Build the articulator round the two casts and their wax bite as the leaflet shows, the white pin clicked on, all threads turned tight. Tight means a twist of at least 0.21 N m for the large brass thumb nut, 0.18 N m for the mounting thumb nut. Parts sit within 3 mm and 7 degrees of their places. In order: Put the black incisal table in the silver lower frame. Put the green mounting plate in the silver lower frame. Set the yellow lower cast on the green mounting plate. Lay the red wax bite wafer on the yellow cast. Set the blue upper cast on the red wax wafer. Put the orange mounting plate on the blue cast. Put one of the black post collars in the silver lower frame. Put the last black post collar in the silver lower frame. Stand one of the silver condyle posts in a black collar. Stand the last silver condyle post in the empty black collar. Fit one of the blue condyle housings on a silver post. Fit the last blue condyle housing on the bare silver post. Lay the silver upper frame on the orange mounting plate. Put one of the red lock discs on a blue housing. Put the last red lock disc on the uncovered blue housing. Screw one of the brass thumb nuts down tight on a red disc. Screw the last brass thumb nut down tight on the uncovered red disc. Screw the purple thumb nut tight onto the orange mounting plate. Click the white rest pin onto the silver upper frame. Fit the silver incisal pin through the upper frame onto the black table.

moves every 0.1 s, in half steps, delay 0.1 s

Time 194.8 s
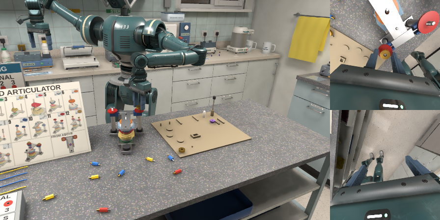C525 R338565576499600500408500539110e320509648 L473613500499600499419499559036e540560537

L500500500500384498500
L500500500500386498500
L500500500500386500500e500498500
L500500500500384500500
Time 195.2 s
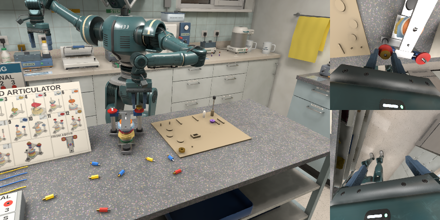C525 R338565576499600500408500539110e320509648 L473613500499600499402499479036e539561537

L500500500500384500500
L500502500502384500500
L500500500502384500500
L500500500500392500500
